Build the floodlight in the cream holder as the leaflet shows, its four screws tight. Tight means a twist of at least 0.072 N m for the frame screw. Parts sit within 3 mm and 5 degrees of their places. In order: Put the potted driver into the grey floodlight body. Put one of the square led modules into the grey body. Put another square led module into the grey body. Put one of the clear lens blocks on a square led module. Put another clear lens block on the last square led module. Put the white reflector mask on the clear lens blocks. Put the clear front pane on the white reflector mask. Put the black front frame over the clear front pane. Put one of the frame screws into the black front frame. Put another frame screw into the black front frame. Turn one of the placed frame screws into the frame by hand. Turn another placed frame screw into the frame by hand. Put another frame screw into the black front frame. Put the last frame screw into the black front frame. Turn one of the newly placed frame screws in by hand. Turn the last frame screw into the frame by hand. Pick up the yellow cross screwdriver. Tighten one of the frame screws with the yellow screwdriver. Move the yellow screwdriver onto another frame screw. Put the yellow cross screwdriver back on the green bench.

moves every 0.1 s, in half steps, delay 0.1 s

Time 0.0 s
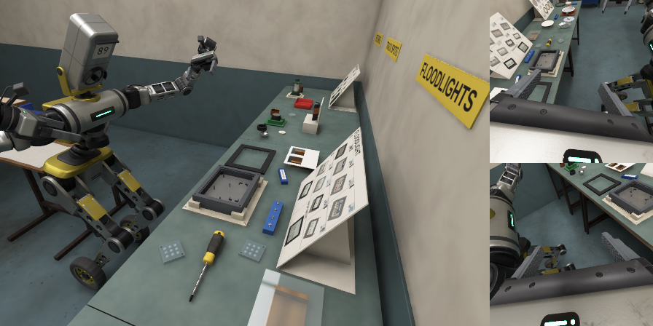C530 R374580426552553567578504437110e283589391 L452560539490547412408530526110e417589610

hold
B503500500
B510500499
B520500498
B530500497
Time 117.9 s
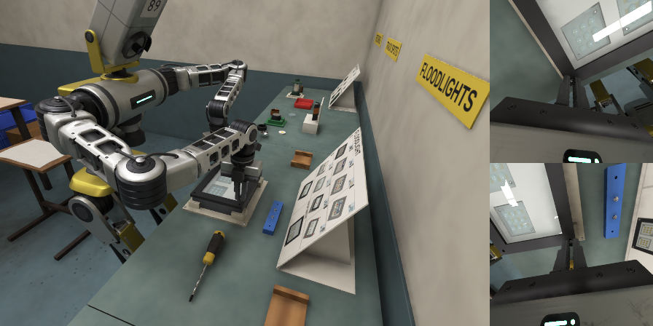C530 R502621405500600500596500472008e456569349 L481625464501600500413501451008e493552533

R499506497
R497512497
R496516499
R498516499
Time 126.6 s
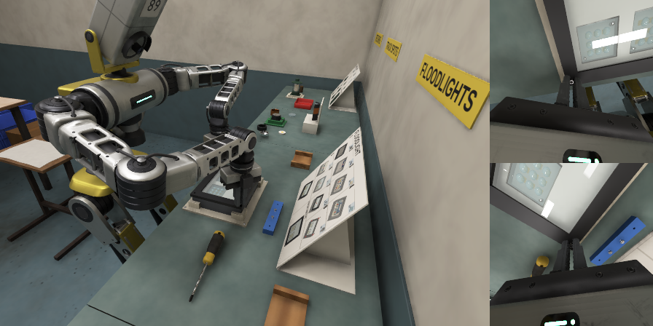C530 R501626405500600500592500539008e456569349 L481626464500600500424500436008e493554533

R499500497500602500500 L498500499500602500500
R499500497498604499500 L498500499499602502500
R499500497498604499500 L498500499499600502500e500488500
R499500497500602500500 L498500499500600500500
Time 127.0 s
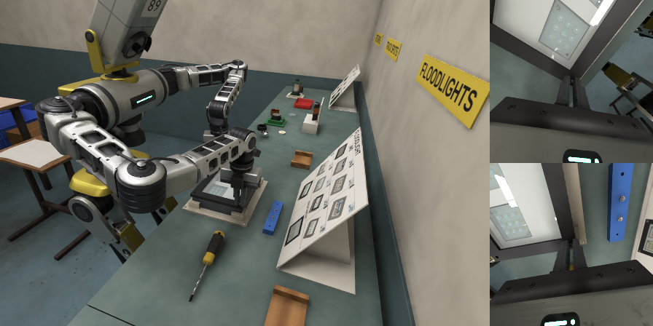C530 R502626405500600500592500462008e456571349 L481626464500600500400500508008e493552532

R499500497500602500500 L498500499500602500500
R497500497499604502500 L498500499499602502500
R496500499499604502500 L498500499499602502500e499494496
R496500499499602502500 L498498499500602500500
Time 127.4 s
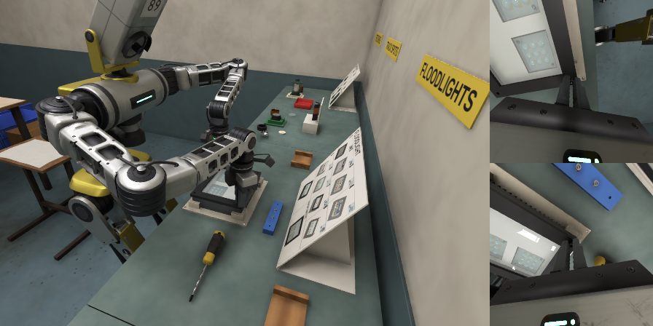C530 R502626405500600500538500407008e455573349 L481626464500600500434500576008e493551532

R496500499499602502500 L498498499500602500500
R496500499499604502500 L498498499502602501500e503492499
R496500499500604500500 L498498499502602501500
R498500499500602500500 L498498499500602500500
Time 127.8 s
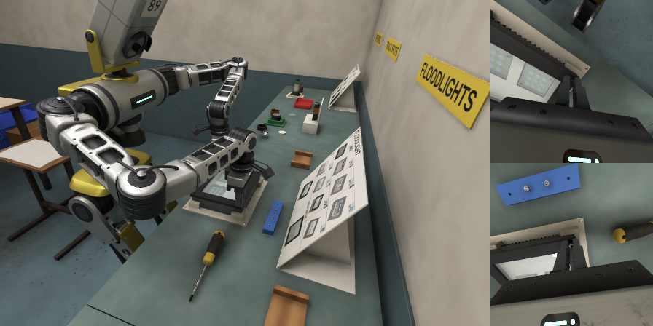C530 R502626405500600500452500412008e455576350 L481626464500600500517500599008e493549531

R498500499499602502500 L497498501499600502500e499490497
R497500501499604502500 L497498501500600500500
R497500501500604500500 L497498501502602501500
R497498501500602500500 L497498501502602501500
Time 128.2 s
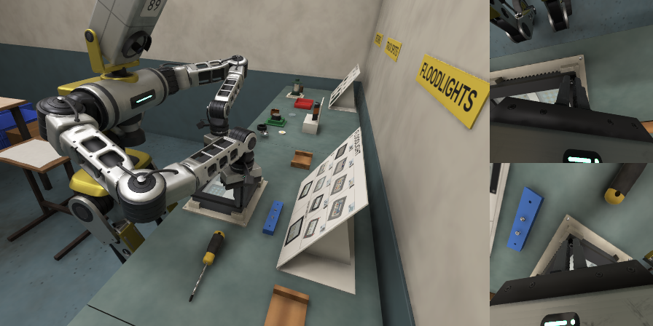C530 R502626405500600500407500463008e454578350 L481626464500600500575500567008e493548531

R497498501500602500500 L497498501500602500500e499490496
R497500501500580500500 L497498501500578500500
R499500502500538500500 L497498501502538501500
hold
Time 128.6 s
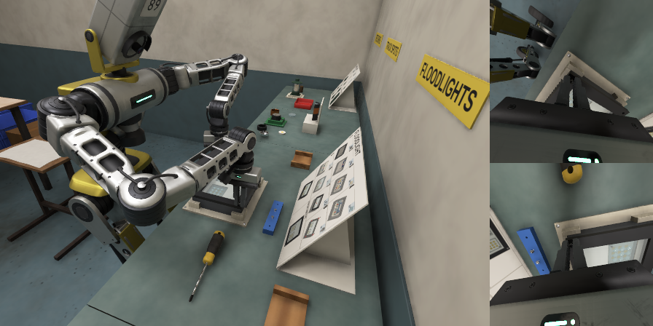C530 R501626405500600500406500534008e454581351 L481626463500600500600500502008e493546530

hold
R500500500500498500510 L497498501500498500510
R500500500500500500507 L497498501500498500507
hold
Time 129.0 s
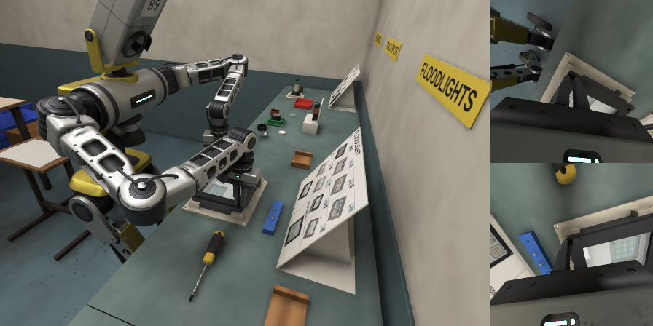C530 R501626405500600500407500537008e454581351 L480626464500600500600500497018e493546530

hold
hold
hold
R500500500500492500500 L502500501500492500500
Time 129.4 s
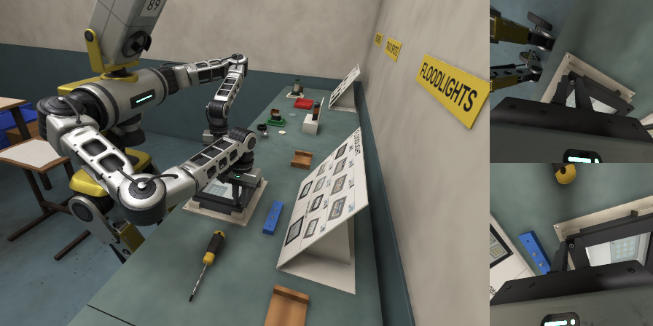C530 R501626405500600500407500538015e454581351 L480626464500600500600500498015e493546530

R500500500500456500500 L502500501500456500500
R500500500500416500500 L500500500500418500500
R500500500500400500500 L500500500500402500500
R500498500500398500500 L500500500500400500500e499502502
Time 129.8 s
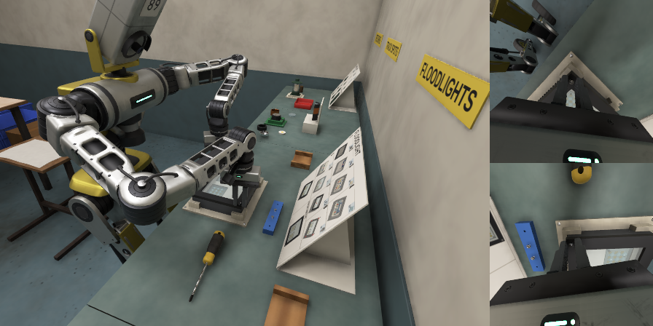C530 R501626405500600500400500505015e454580351 L480626464500600500595500530015e493547531

R500500500500396500500 L500500500500398500500
R501500498500396500500 L500500500500398500500
R498500499500396500500 L500500500500398500500
R500500500500398500500 L500500500500398500500e500500500
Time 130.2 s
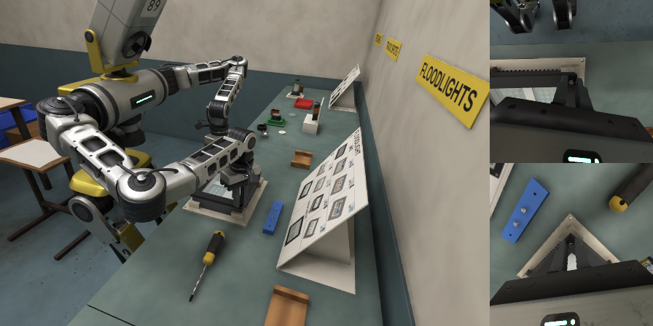C530 R501626405500600500426500432015e455577350 L480626464500600500547500588015e493548531

R500500500500398500500 L500500500500398500500
R500500500500396500500 L501500498501398498500
R500500500500396500500 L500500500501398498500
R500500500500396500500 L500500500500400500500e499504502
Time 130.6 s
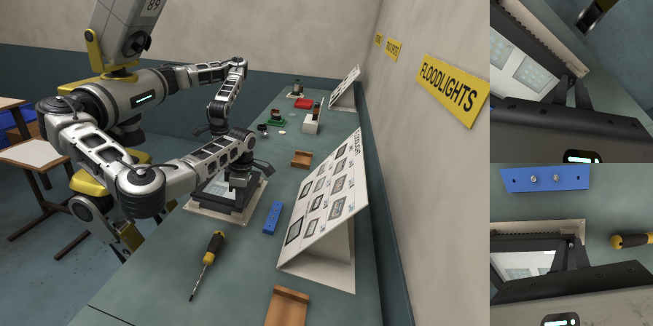C530 R501626405500600500496500400015e455574349 L481626464500600500471500596015e493549531

R500500500500398500500 L500502500500400500500
R500500500500398500500 L500500500500398500500
R500500500500396500500 L500500500498398499500
R500500500500396500500 L500500500500398500500e499502502
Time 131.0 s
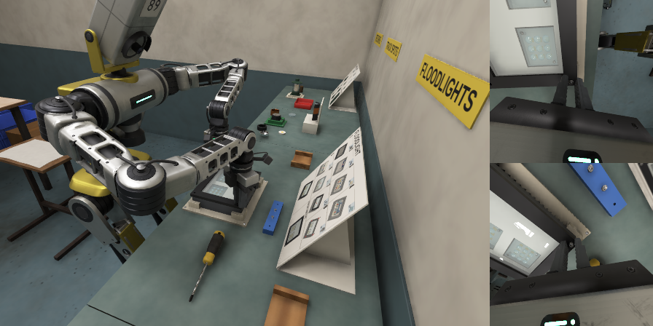C530 R501626405500600500568500427015e455572349 L481626464500600501412500548015e493551532

R500500500500396500500 L498500499500398500500
R500498500500396500500 L500500500501398498500
R500500500499398502500 L499500502500398500500
R500500500499398502500 L500500500500398500500e500500500
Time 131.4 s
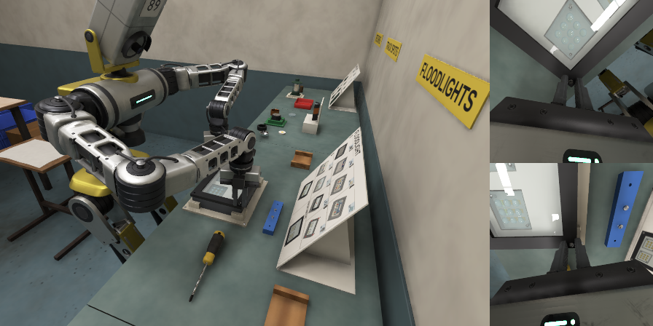C530 R501626405500600500600500508015e456569349 L480626464500600500407500463015e493553533

R500500500500396500500 L500500500500398500500
R500500500500396500500 L501500498500398500500
R500500500500398500500 L500500500500398500500
R500500500500396500500 L500500500501398498500
